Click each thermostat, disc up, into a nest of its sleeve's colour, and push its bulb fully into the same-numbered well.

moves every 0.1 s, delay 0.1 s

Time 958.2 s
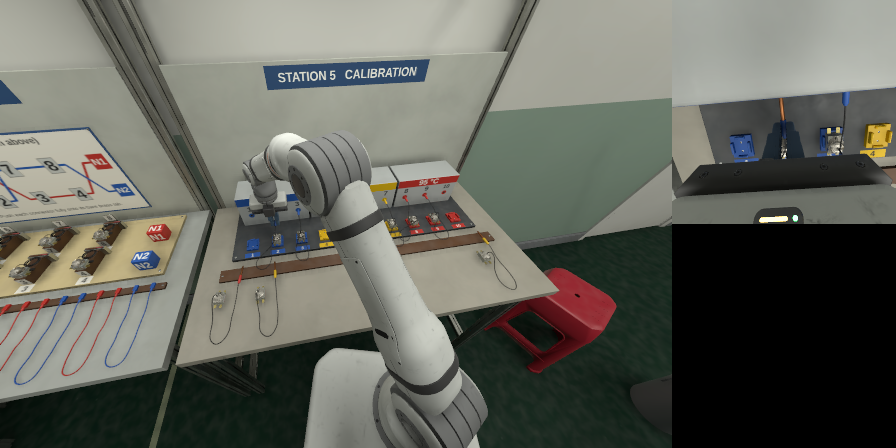C546 R449645388499600508598500518007e499544317 E505546

R499500506
R498500510
R498500512
R498500512
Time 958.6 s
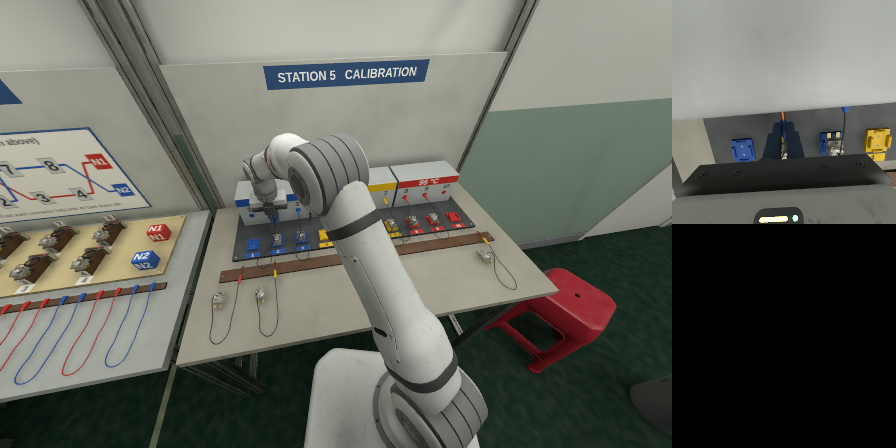C546 R448645391499600508598500518007e499545318 E505546

R498500512
R498500512
R498500514
R498499516
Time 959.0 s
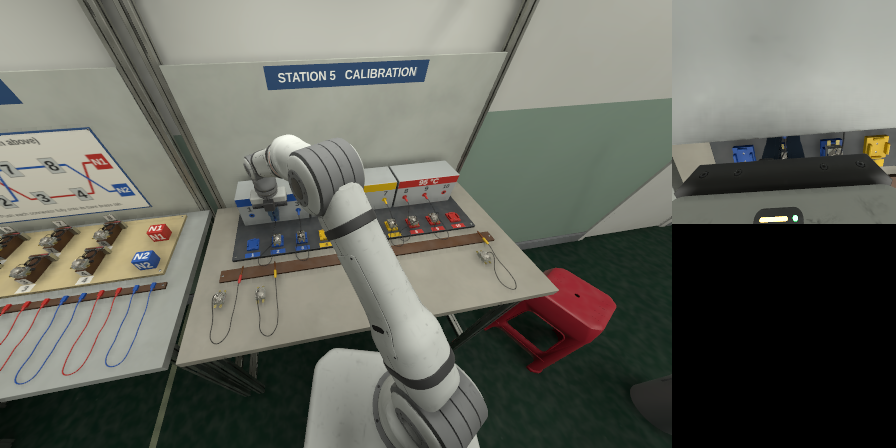C546 R447645395499600507598500518007e498548322 E505546

R497500518
R497500519
R498500516
hold
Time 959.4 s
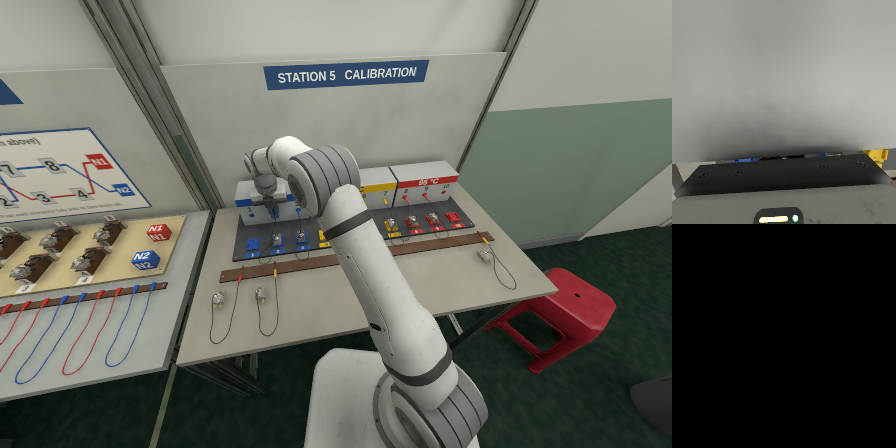C546 R447645399500600506598499518007e497552325 E505546

hold
hold
R500499506
R500499504
hold
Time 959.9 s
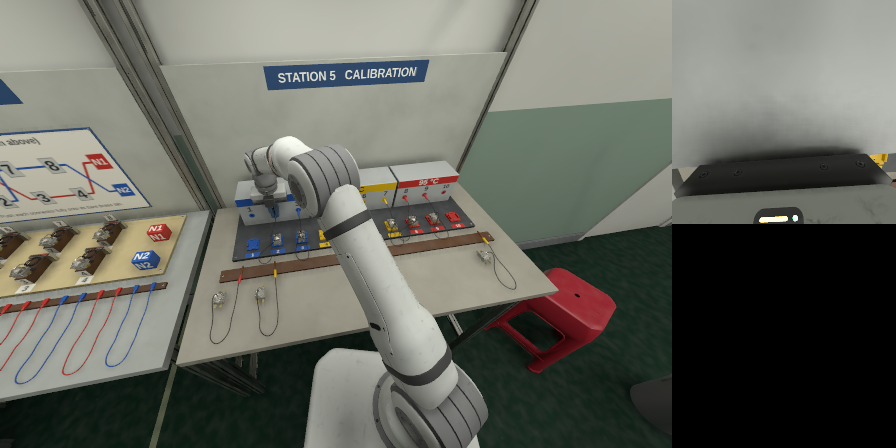C546 R447645399499600506598500518007e497552325 E505546

R500499503502500500516
hold
hold
R500499501
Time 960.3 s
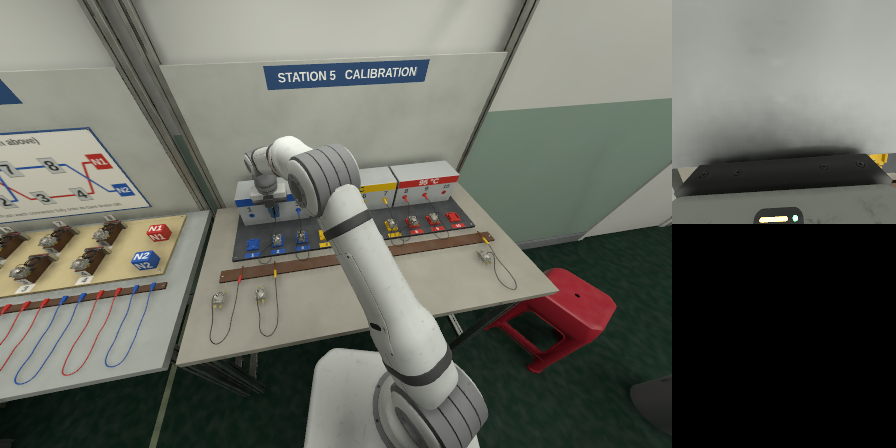C546 R447645399499600507598499518012e497552324 E505546

R501498499
R503490493
R502482484
R501480470
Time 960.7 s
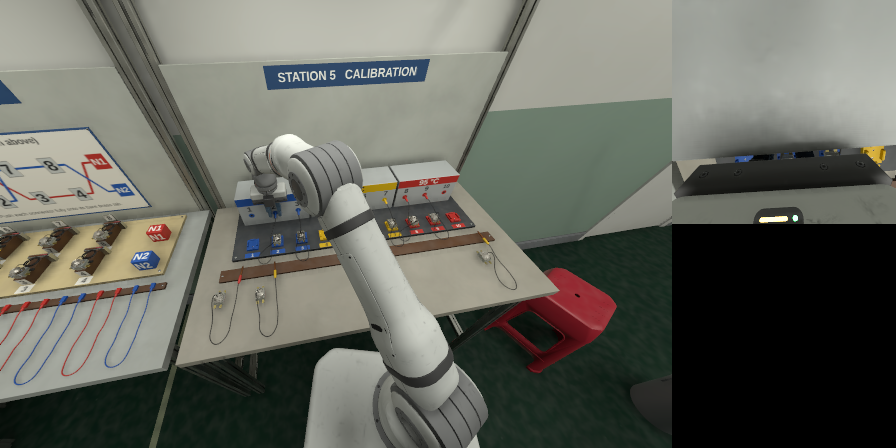C546 R447643397499600508598499518023e498550323 E505546

R501486460499500500518
R500493449498500500500
R500497443
R499499440498500499500
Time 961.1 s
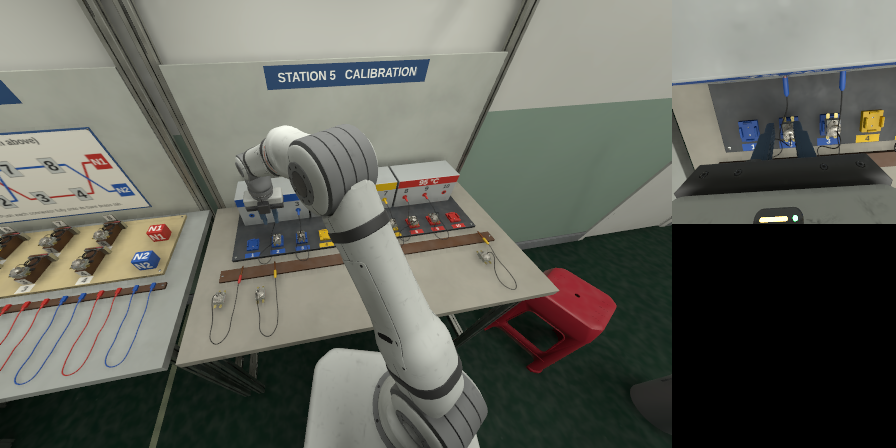C546 R447638381499600507598500518031e500540313 E505546

R499500440497500499500
R499501441
R499501441497500500500
R499504443497500500500
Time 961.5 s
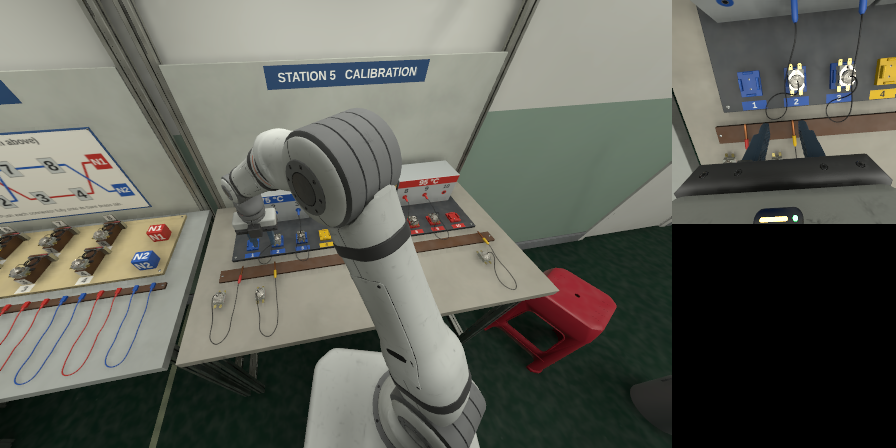C546 R447638357500600504598499518041e503531300 E505546

R499508448497500500500
R499513452497500500500
R499516456
R499515465498500499500
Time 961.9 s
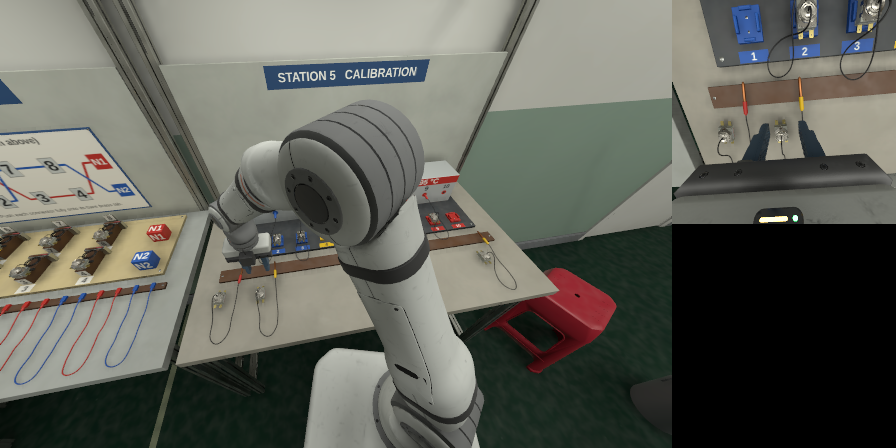C546 R446642336500600501598500518041e505526290 E505546

R500512475
R500507487
R500503495
hold
